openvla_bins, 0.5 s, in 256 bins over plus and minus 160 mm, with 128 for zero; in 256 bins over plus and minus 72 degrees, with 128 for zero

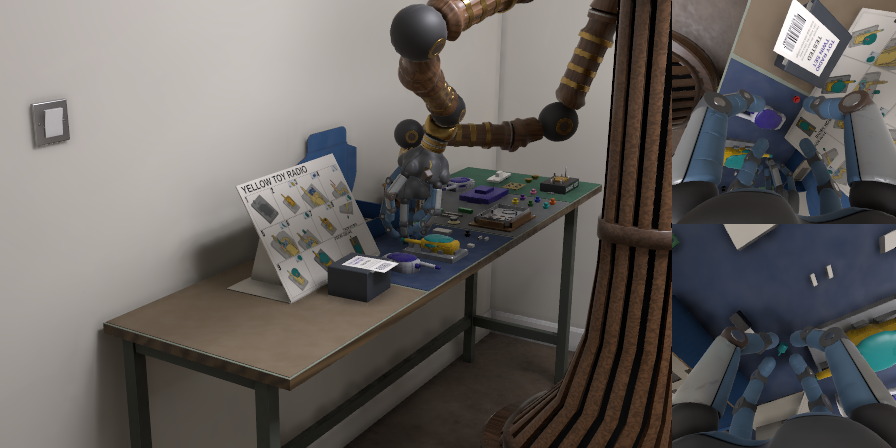R 200 27 2559, 1 96 28, -25 28 -93, 30, tips 0 -24 178, 26 0 179, 0 25 179, -33 0 179. L 169 -22 2242, -33 88 35, -72 0 -69, 80, tips 0 50 179, 50 0 179, 0 -50 179, -50 0 179. Base. Camera 783, -1 -96 -28

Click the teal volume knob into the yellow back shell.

122 130 128 128 104 120 35 128 129 129 126 128 128 127 126 128 133 128 128 128 128 128 128 128 128 104 128 128 128 128 128 128 128 128 128 128 128 128 128 128 128
